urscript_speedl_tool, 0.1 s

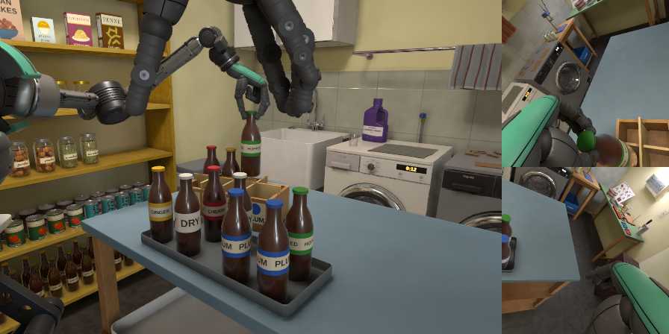R -26 13 261, 0 100 0, 97 0 25, 96, tips 15 -12 123, 21 106 124, 4 106 125, -13 107 122, -28 104 102. L 5 85 900, 1 100 -1, -99 1 -15, 17, tips 14 -27 125, 24 -58 126, 6 -59 125, -10 -43 56, -22 -42 51. Base. Camera 368, 0 25 97, 100 -1 0

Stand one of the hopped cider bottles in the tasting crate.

speedl(in_tool([0.000, 0.000, 0.000, 0.00, 0.00, 0.00]), a=5) # right
rq_move(0) # right
set_thumb([0.000, 0.000, 0.000]) # right
set_index([0.000, 0.000, 0.000]) # right
set_middle([0.000, 0.000, 0.000]) # right
set_ring([0.000, 0.000, 0.000]) # right
set_little([0.000, 0.000, 0.000]) # right
speedl(in_tool([-0.001, -0.005, 0.049, 0.00, 0.00, 0.00]), a=5) # left
rq_move(250) # left
set_thumb([0.000, 0.000, 0.000]) # left
set_index([0.000, 0.000, 0.000]) # left
set_middle([0.000, 0.000, 0.000]) # left
set_ring([0.000, 0.000, 0.000]) # left
set_little([0.000, 0.000, 0.000]) # left
set_base([0.000, 0.000, 0.00])
